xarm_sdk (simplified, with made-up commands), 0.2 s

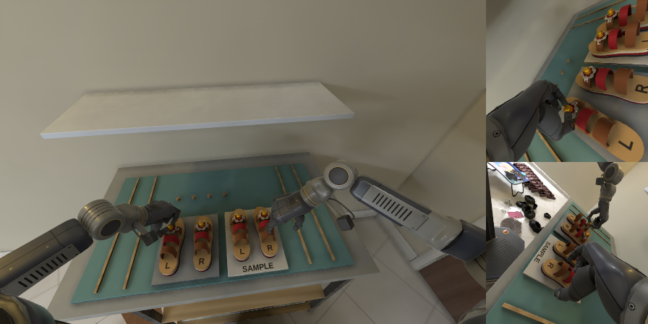R 399 -100 139, 0 0 -100, -17 99 0, 43, tips 15 7 125, 15 87 125, 7 43 74, -10 40 66, -22 39 59. L 412 260 89, 0 0 -100, -90 44 0, 3, tips 17 -33 107, 18 -60 109, 7 -43 74, -10 -40 66, -21 -39 59. Base. Camera 116 5 669, 73 4 -68, 5 -100 0
right.set_servo_cartesian([399.1, -100.1, 138.8, -179.8, 0.0, -170.4])
right.set_gripper_position(379)
right.move_thumb(14.8, 7.2, 124.7)
right.move_index(14.8, 86.5, 125.4)
right.move_middle(6.6, 43.5, 73.8)
right.move_ring(-10.0, 40.3, 66.2)
right.move_little(-21.7, 38.6, 59.0)
left.set_servo_cartesian([412.4, 260.2, 88.7, 179.8, 0.0, -116.1])
left.set_gripper_position(30)
left.move_thumb(17.0, -33.4, 106.8)
left.move_index(17.9, -60.5, 108.5)
left.move_middle(6.6, -43.0, 73.7)
left.move_ring(-9.7, -40.2, 65.8)
left.move_little(-21.0, -39.4, 59.2)
base.move(0.0, 0.0, 0.0)

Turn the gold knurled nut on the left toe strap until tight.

right.set_servo_cartesian([399.1, -99.9, 138.8, -179.8, 0.0, -170.4])
right.set_gripper_position(378)
right.move_thumb(14.7, 6.6, 124.7)
right.move_middle(6.6, 43.5, 73.9)
right.move_ring(-10.0, 40.2, 66.3)
right.move_little(-21.4, 38.7, 59.1)
left.set_servo_cartesian([413.3, 260.5, 88.2, 179.7, 0.0, -120.6])
left.set_gripper_position(9)
left.move_thumb(18.0, -35.4, 104.7)
left.move_index(18.9, -57.5, 106.5)
left.move_middle(6.6, -43.2, 73.1)
left.move_ring(-9.7, -40.2, 64.8)
left.move_little(-21.0, -39.4, 58.2)
base.move(-0.1, 0.1, 0.0)
